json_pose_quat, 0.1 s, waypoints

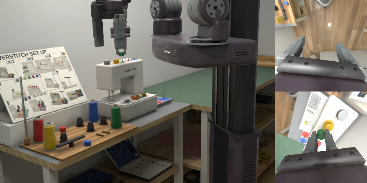R 177 -523 319, 1 1 -100, 97 -24 0, 25. L 374 181 433, 0 0 -100, -40 92 0, 94. Base. Camera 582 1254 537, -26 -94 -23, -96 27 -3
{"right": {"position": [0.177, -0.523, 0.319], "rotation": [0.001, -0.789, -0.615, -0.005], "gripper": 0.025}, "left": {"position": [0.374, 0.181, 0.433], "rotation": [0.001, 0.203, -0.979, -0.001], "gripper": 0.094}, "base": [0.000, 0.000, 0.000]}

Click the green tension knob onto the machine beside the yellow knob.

{"right": {"position": [0.169, -0.542, 0.311], "rotation": [-0.003, -0.807, -0.591, -0.002], "gripper": 0.000}, "left": {"position": [0.374, 0.181, 0.432], "rotation": [-0.002, 0.196, -0.981, -0.002]}}
